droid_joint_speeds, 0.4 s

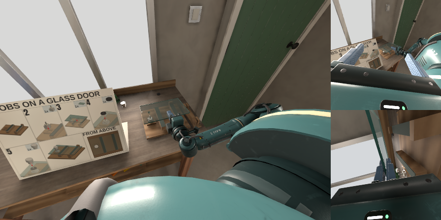R joints 41 59 -91 130 -41 -86 14, 444 -245 99, 98 -17 -13, -13 2 -99, 5. L joints 26 49 57 137 -54 93 3, 245 267 444, 54 -82 -18, -84 -54 -9, 110. Torso joints 354. Base. Head -28 44. Camera 102 -39 507, 64 -34 -69, -47 -88 0

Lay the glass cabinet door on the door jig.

[-0.06, -0.04, -0.01, -0.16, -0.08, 0.05, 0.11, 1.00, 0.00, 0.00, 0.00, 0.00, 0.00, 0.00, 0.00, 0.00, 0.000, 0.000, 0.000, 0.000, 0.00, 0.00]
